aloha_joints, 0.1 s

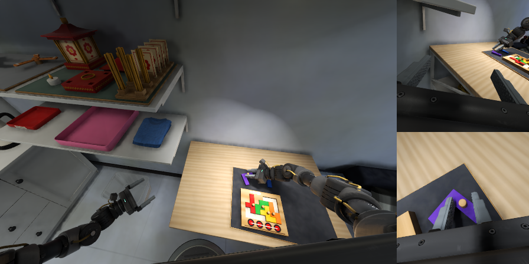R joints 31 41 -64 46 -28 25 -153, 527 -379 42, 43 57 -70, 80 -60 0, 32. L joints 15 47 -75 77 26 38 -137, 440 232 158, 58 -81 -7, -81 -58 -3, 110. Torso joints 945. Base. Camera 131 -8 882, 69 -7 -72, -10 -100 0
[0.259, 0.815, -1.312, 1.348, 0.447, 0.663, -2.385, 1.00, 0.538, 0.722, -1.109, 0.806, -0.490, 0.444, -2.673, 0.29, 0.945, 0.000, 0.000, 0.000]

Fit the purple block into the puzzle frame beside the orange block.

[0.259, 0.814, -1.312, 1.346, 0.447, 0.664, -2.384, 1.00, 0.538, 0.718, -1.111, 0.803, -0.489, 0.442, -2.673, 0.29, 0.945, 0.000, 0.000, 0.000]
